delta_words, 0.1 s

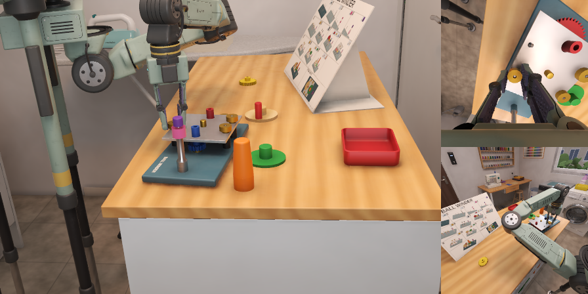R -132 395 1083, 0 100 0, 98 0 20, 26. Base. Camera 473, -3 40 92, 100 6 0

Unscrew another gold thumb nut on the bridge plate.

R right 0 ccw 29 close 7
